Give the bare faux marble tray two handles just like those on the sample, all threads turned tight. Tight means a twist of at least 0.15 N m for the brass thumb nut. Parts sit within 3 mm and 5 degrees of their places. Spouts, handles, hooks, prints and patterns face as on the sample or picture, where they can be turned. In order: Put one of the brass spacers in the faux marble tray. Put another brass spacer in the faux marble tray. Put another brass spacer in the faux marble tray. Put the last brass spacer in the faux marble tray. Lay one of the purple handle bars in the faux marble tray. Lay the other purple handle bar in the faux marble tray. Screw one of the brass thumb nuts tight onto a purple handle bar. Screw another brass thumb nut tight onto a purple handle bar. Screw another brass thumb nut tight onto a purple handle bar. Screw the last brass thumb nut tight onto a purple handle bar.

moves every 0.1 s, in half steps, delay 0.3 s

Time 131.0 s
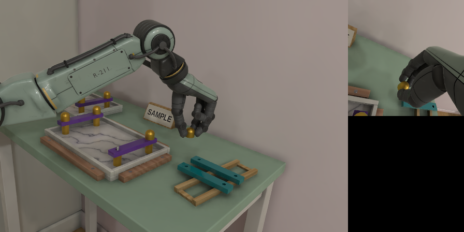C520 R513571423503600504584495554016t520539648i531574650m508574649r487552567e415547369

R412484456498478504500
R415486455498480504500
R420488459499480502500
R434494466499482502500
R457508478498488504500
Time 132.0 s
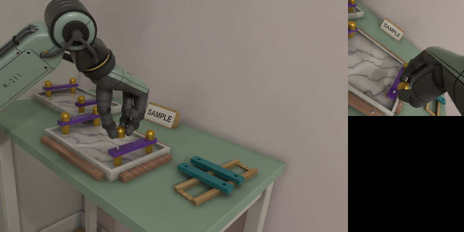C520 R474566403500600505563496578016t520539648i531574650m508574649r487552567e390558355

R497514501499500497500
R494528504500500496500
R494528504
R497520501
R500516500
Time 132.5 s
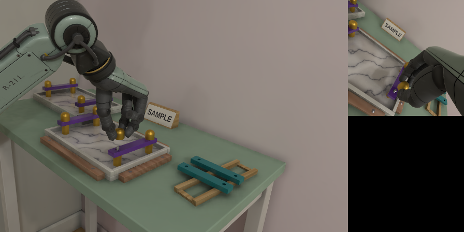C520 R474568403500600505562496578016t520539648i531574650m508574649r487552567e389558355

R500514500
R500508500
hold
hold
R500504500t500507498i499496499m500497499
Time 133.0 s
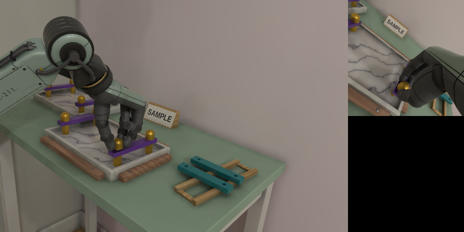C520 R473573403502600505562495578016t520539648i531574650m508574649r487552567e384559354

Rt500501500i500500501m500500501
R500506500500500500500t500499500i500501500m500501500
hold
R502502496496500500500t500499499i500501499m500501499
R504500491493500501500t500499500i500502500m500502500
R510500478t500495500i500505500m500505500r500500501
R519500471i499505499r500498505
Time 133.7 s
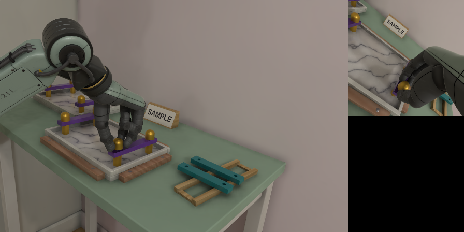C520 R473574403502600505562495578019t520537649i531575650m508575650r487552567e384559354

R528500495r500497508
R526500529r500497508
R487498553i500499500r500499507
R448498553
R436498520r500500503
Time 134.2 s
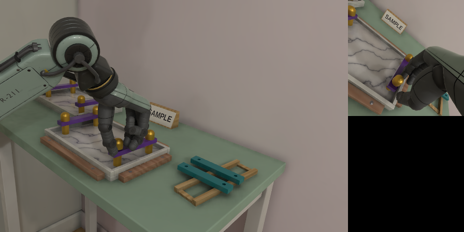C520 R477574400501600502562497578029t520533648i531582650m508580650r487550572e388558354

R454500479t505506500
R510500448t501501500i500499500
R560502439m500499500
R565502477m499495499
R539500524
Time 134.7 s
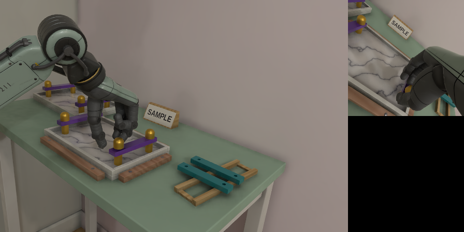C520 R468574406502600502562497578031t520532648i531581650m508582650r487548579e381559354

R487498553
R443498553
R435498519
R457500478t504505500
R513502447t501502500
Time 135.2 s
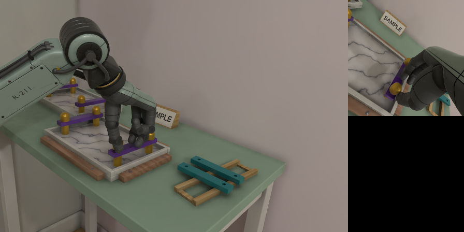C520 R477574405501600502562498578032t516530649i531581650m508580650r487548580e389558356

R559502441
R564502479t499500500
R539500524
R487498553i500499500
R443498553
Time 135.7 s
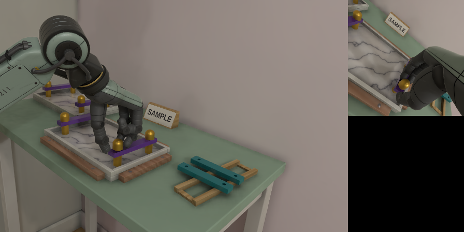C520 R474574400502600502562497579032t520532649i531584650m508582650r487548580e385559354

R435498519t505502500
R455500478t506505499
R513502447t502502500
R561502442t500501500
R565502477t499500500
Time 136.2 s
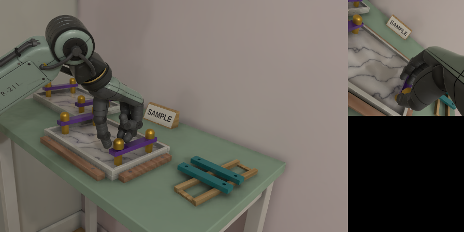C520 R470573408502600502562498578031t518531649i531581650m508580650r487548580e384559355

R538502522
R487498553
R444498556
R435498519
R455498478t504505500
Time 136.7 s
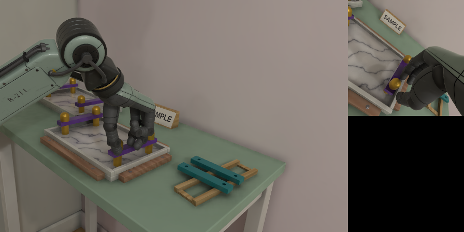C520 R479574402501600502562498578029t520532649i531581650m508580650r487548580e390558355

R513500447
R561502442
R565502477
R540502523
R487500553
